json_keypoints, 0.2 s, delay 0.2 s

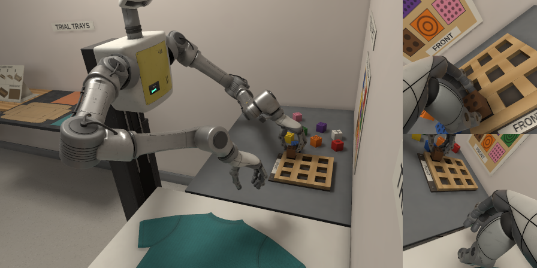R 584 -267 912, -2 0 -100, 76 64 -1, 38, tips 14 24 134, 25 78 136, 7 78 136, -11 79 131. L 669 95 846, 3 0 -100, -100 -1 -3, 31, tips 15 -27 134, 25 -74 135, 7 -74 135, -11 -69 131. Base. Camera 831 -1017 1528, -41 78 -47, 91 41 -11
{"right": {"points": [586.8, -267.5, 1032.0, 561.8, -285.7, 912.5, 606.4, -248.1, 911.6], "thumb": [14.1, 23.5, 134.1], "index": [25.4, 77.8, 135.8], "middle": [6.9, 78.3, 135.9], "ring": [-11.3, 78.7, 131.2]}, "left": {"points": [665.7, 95.6, 966.3, 643.5, 94.9, 845.7, 694.2, 95.2, 847.0], "thumb": [14.7, -27.0, 133.7], "index": [25.2, -73.8, 135.1], "middle": [6.6, -74.1, 135.0], "ring": [-11.4, -69.0, 131.0]}, "base": [0.0, 0.0, 0.000]}

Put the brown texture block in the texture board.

{"right": {"thumb": [14.2, 23.8, 134.1], "index": [24.6, 77.7, 135.5], "middle": [7.1, 78.9, 135.9], "ring": [-11.2, 79.1, 131.2]}, "left": {"points": [665.8, 97.4, 960.9, 650.8, 96.7, 840.4, 686.9, 96.9, 841.4], "thumb": [13.7, -47.9, 127.7], "index": [23.3, -61.8, 132.0], "middle": [5.9, -66.3, 133.0], "ring": [-11.4, -69.5, 131.0]}, "base": [0.1, 0.0, 0.000]}
